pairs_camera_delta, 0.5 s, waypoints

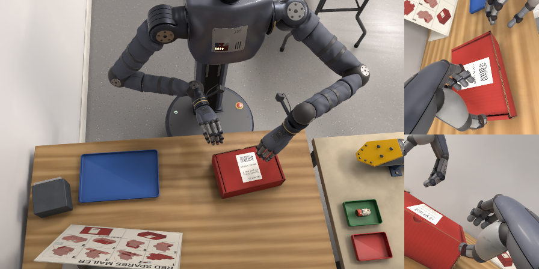R 60 17 1378, 27 93 26, 23 20 -95, 41, tips 15 19 125, 21 75 125, 4 75 125, -13 76 122, -28 78 109. L 251 44 1335, 7 36 93, 84 -52 14, 63, tips 15 -8 125, 21 -86 125, 4 -86 125, -12 -86 122, -27 -88 109. Base. Camera 1383, 4 -41 -91

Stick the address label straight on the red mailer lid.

R: position x=-63 y=+9 z=-34 rotation rx=-1.8 ry=-0.8 rz=-3.8 grip=-1 thumb thumb_x=+0 thumb_y=+0 thumb_z=+0 index index_x=+0 index_y=+0 index_z=+0 middle middle_x=+0 middle_y=+0 middle_z=+0 ring ring_x=+0 ring_y=+0 ring_z=+0 little little_x=+0 little_y=+0 little_z=+0 | L: position x=+112 y=-9 z=-5 rotation rx=-9.2 ry=-16.2 rz=-5.8 grip=-1 thumb thumb_x=+0 thumb_y=+0 thumb_z=+0 index index_x=+0 index_y=+0 index_z=+0 middle middle_x=+0 middle_y=+0 middle_z=+0 ring ring_x=+0 ring_y=+0 ring_z=+0 little little_x=+0 little_y=+0 little_z=+0 | base forward=+0 left=+0 turn_left=+0.0
